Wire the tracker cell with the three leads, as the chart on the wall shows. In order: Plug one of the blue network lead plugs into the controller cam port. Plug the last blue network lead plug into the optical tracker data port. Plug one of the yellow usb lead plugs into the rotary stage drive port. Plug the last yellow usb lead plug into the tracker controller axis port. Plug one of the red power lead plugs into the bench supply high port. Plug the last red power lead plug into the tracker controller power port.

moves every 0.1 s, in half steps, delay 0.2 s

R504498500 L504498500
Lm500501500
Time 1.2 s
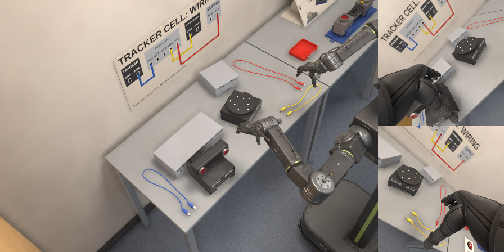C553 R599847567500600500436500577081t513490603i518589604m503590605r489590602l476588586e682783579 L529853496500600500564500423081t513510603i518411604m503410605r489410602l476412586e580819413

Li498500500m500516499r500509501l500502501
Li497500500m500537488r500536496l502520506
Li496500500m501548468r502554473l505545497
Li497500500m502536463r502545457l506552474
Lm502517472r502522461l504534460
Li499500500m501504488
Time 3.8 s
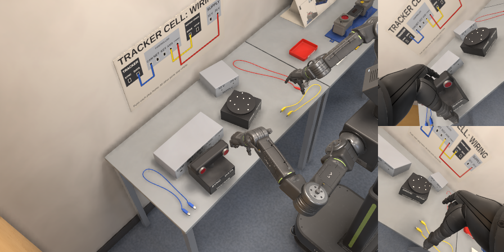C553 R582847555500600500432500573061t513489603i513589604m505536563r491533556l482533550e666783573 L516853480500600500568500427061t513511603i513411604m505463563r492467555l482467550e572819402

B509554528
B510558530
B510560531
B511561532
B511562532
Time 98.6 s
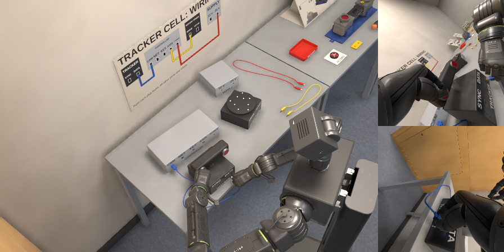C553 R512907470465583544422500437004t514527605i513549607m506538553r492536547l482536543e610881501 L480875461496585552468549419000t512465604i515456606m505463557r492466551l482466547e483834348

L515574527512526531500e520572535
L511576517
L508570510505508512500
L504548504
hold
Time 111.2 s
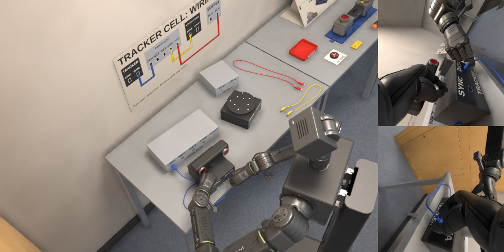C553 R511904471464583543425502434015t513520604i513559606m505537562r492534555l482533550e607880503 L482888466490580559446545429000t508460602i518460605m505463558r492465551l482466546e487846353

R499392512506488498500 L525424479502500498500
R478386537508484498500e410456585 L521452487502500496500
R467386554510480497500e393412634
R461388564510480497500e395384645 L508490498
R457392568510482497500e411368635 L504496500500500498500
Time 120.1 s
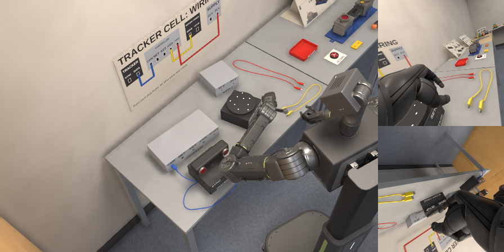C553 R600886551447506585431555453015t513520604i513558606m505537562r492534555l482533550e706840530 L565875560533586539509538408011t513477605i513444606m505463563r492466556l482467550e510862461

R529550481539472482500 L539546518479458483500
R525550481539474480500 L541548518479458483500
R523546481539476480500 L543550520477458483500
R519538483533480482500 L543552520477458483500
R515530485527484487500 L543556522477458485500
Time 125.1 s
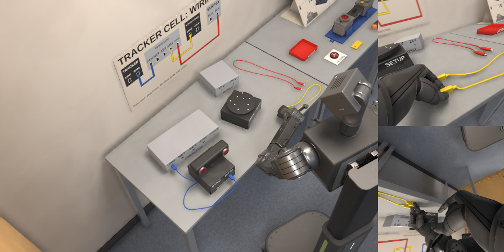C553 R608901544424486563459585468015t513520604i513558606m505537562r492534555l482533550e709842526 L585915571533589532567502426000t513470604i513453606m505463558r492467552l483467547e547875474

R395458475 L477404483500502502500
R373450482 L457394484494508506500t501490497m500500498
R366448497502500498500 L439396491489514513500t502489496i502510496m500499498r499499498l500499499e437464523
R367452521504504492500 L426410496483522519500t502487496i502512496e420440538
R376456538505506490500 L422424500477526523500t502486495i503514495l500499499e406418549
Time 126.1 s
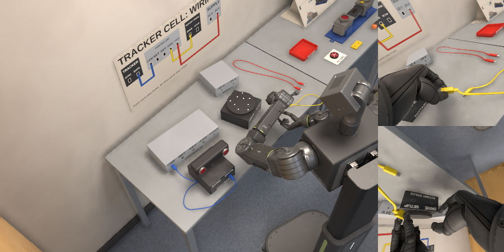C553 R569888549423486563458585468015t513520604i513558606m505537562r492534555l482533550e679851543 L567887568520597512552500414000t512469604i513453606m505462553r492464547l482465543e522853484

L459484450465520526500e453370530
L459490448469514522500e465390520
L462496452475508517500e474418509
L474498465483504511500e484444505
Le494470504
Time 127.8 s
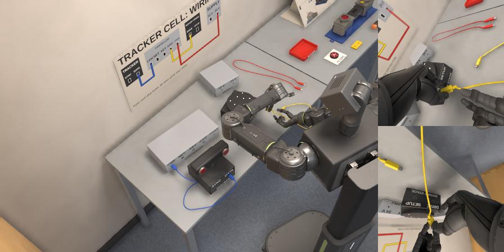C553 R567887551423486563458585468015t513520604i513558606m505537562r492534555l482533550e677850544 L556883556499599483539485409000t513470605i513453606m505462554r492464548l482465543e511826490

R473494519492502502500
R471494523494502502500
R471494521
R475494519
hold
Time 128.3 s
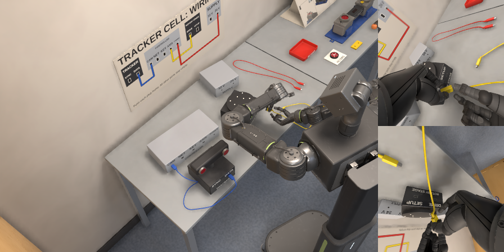C553 R562887555424488564457583465015t513520604i513558606m505537562r492534555l482533550e674850545 L556883556499599483539485409000t513470605i513453606m505462554r492464548l482465543e511826490

hold
hold
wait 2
Rt500502500i500497500
Rt500505500i500494500
hold
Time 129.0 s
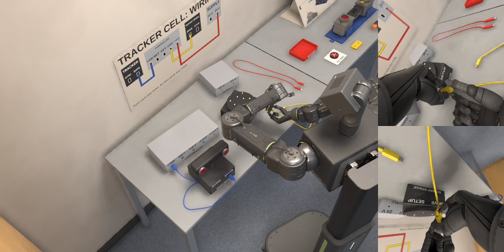C553 R560886556425488565457583465015t513520604i513558606m505537562r492534555l482533550e672850546 L556883556499599483539485409000t513470605i513453606m505462554r492464548l482465543e511826490

Rt500504500i500494500
Rt500504500i500499499
Rt500504500
Rt500504500
Rt500504500
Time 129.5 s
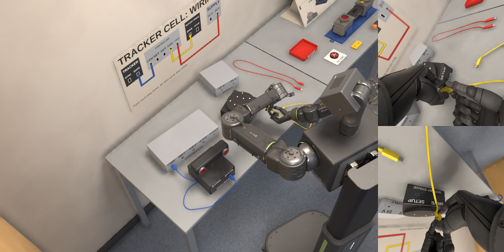C553 R560886556425488565457583465006t513526604i513553606m505537563r492534555l482533550e672850546 L556883556499599483539485409000t513470605i513453606m505462554r492464548l482465543e511826490

Rt500502499i501496499
Rt500506498i501491498m500500497r500500498l500500498
Rt500508497i501488497l501500498
Ri501490497r500500497
Rt501509497m500500497l501501498
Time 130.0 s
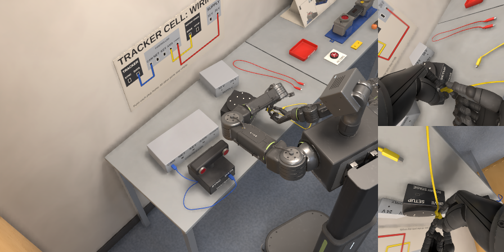C553 R560886556425488565457583465004t513528604i513553605m505537562r492534555l482533550e672850546 L556883556499599483539485409000t513470605i513453606m505462554r492464548l482465543e511826490

Ri502490497r500500498l501500498
Rm500500497r500500498l500500498
Rm500500497r500500498l500500498
hold
Rm500500498r500500498l500500498
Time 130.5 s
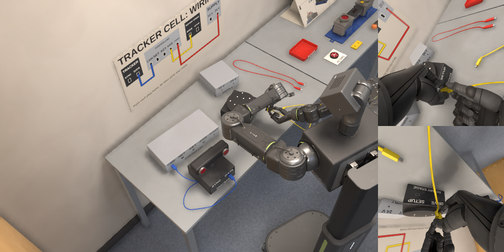C553 R560886556425488565457583465004t513528604i513552605m505537558r492534551l483533547e672850546 L556883556499599483539485409000t513470605i513453606m505462554r492464548l482465543e511826490

Ri501490497m500500498r500501498
hold
hold
Rm500501499r500501499l500501499
hold
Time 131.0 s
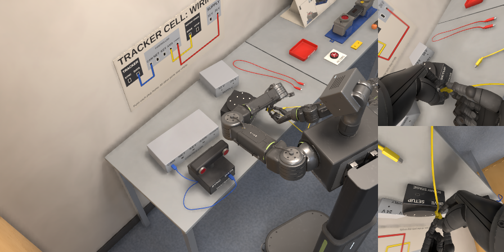C553 R560886556425488565457583465004t513529604i513553605m505537554r492534549l482533544e672850546 L556883556499599483539485409000t513470605i513453606m505462554r492464548l482465543e511826490

hold
hold
Rr499501499l500501499
Rt501514495i502485495l500501500 Lt500496499i500504499
Rt502517494i503482493 Lt501500500i500501500
Lt500501500i500499500
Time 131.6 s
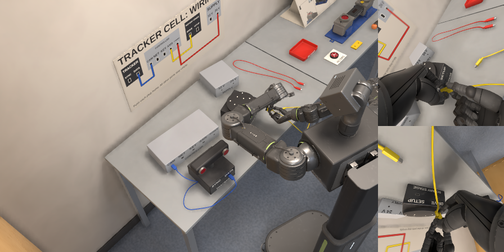C553 R560886556425488565457583465004t513529604i513553605m505538553r491536547l482535543e672850546 L556883556499599483539485409000t513470605i513453606m505462554r492464548l482465543e511826490

Ri503482493 Lt500502500i500498500
Lt500502500i500498500
Lt500503500i500497500
Lt500505500i499494500m500500502r500500501l500502502
Lt499503500m500502504r500503503l500501502
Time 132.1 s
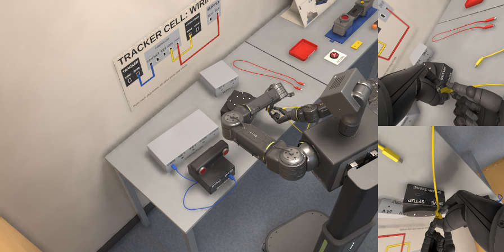C553 R560886556425488565457583465003t513529604i513552605m505538553r491536547l482535543e672850546 L556883556499599483539485409005t513473605i513451606m505462554r492464548l482465543e511826490

Lm500501503r500503504l500502504
Lm500502504l500500503
Lm500501503r500500502l500500502
Lm500501503r500500502l500500501
Ll500500501
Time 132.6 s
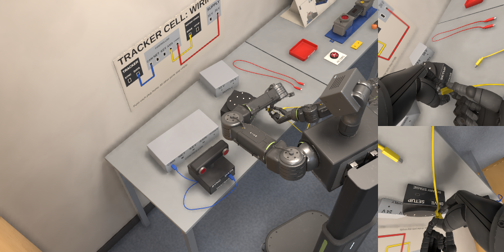C553 R560886556425488565457583465003t513529604i513552605m505538553r491536547l482535543e672850546 L556883556499599483539485409009t513477605i513445606m506464559r492467552l482466547e511826490

Li500500499m500500502r500500502l500500501
Ll500500501
Lm500499501r500499502l501501502
L500486500m500499501
L500464504e500468508
L498436508502504502500e496438508
L495412510508510502500e490404505
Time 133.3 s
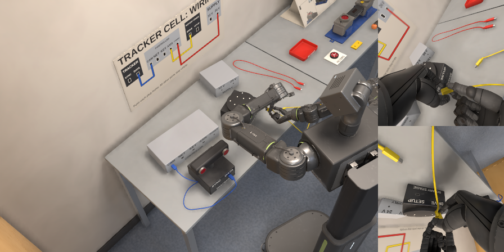C553 R560886556425488565457583465003t513529604i513552605m505538553r491536547l482535543e672850546 L556882556499599483539485409010t513477605i513445605m506464562r492466555l482467550e511826490

R502504496498500500500e498496500 L484406507516516503500e480388491
R500514494492502498500e494502502 L470420502524524505500e464398470
R500516492482504497500 L456444492530530504500e449432448
R498512492470506494500 L445466487534534502500e434476427
R498504492459508490500 L439488481538536500500e428516414
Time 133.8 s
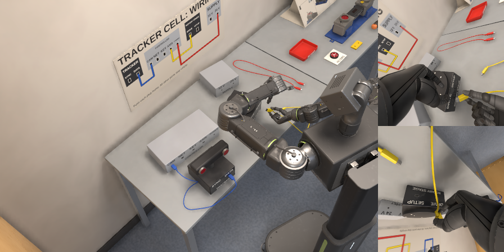C553 R560888556425489565457582463003t513529604i513552605m505538553r491536547l482535543e672849546 L553867559495600493531495405010t513477605i513445605m506464562r492466556l482467550e508809489

R496500492453508490500 L435506479538536500500
R494498490451510488500 L437524477538536498500
R493498488449510491500 L439540479538536498500
R493498488449510491500 L443554481540538496500
R491498488449510491500 L447568483540538496500
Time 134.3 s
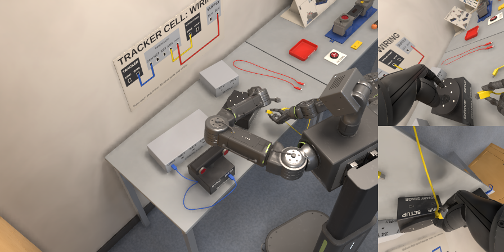C553 R560890555429516569458570442003t513529604i513552605m505538553r491536547l482535543e668843550 L540867557497598522505522403010t513477605i513445605m506464562r492466556l482467550e492812469

R491500488449510491500 L453580484536536494500
R489500487449510491500 L461594488532532494500
R489500487449510491500 L474596491524524497500
R491500488451512490500 L486592493514516499500
R490498491451512490500 L494570494
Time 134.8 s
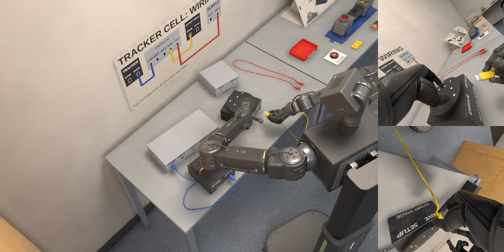C553 R558891552436543563457549424003t513529604i513552605m505538553r491536547l482535543e664836554 L531883555508590544484544412010t513477605i513445605m506464562r492466556l482467550e488829454

R492500490451512490500 L500542496
R492498492449512491500
R492500492449514491500
R492500494449514491500
R492500496451514490500
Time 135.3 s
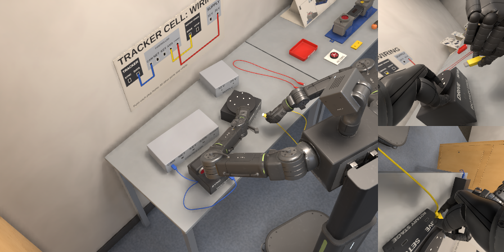C553 R556892550445567550453524415003t513529604i513552605m505538553r491536547l482535543e658829557 L530892555510588546480547414010t513477605i513445605m506464562r492466556l482467550e490837452

R488510499456512492500t500517494i503482493
R480526505462510494500
R475544511474508495500
R471554514484504497500
R471558515
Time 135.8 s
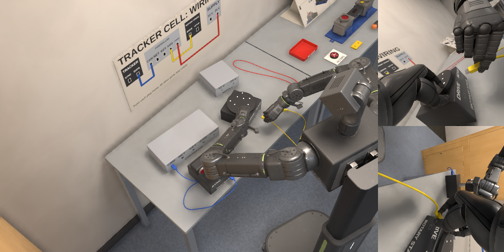C553 R553895550452581534447504415003t512529604i513552605m505538553r491536547l482535543e655829557 L530892555510588546481547414010t513477605i513445605m506464562r492466556l482467550e490837452

R473556515
R479544511
hold
Rt503517494
R500504498
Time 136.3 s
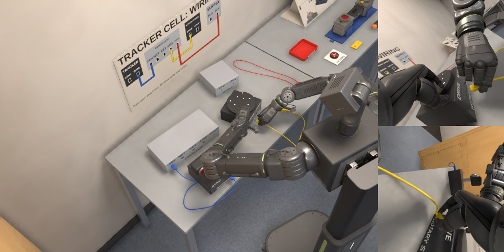C553 R548906554453583530446500416003t512529604i513552605m505538553r491536547l482535543e647840553 L530892555510588546481547414010t513477605i513445605m506464562r492466556l482467550e490837452

hold
hold
hold
hold
hold
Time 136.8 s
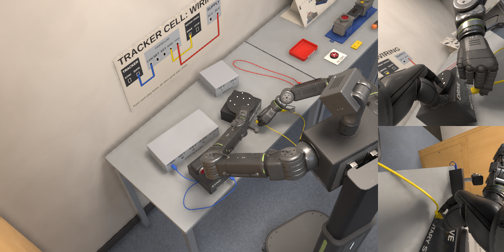C553 R547907554453583530446500416003t513529604i513552605m505538553r491536547l482535543e647841553 L530892555510588546481547414010t513477605i513445605m506464562r492466556l482467550e490837452

R504496500 L504500500
hold
hold
hold
hold
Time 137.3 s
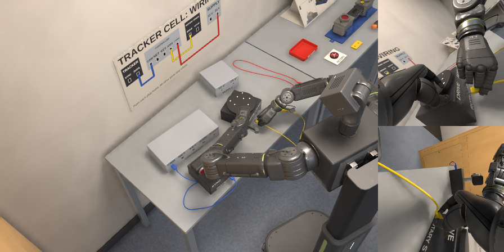C553 R548907554453583530446500416003t513529604i513552605m505538553r491536547l482535543e647841553 L530892555510588546481547414010t513477605i513445605m506464562r492466556l482467550e491837452

R496500500
R492500500500500498500
R488500503500500496500
R488500503500500494500
hold
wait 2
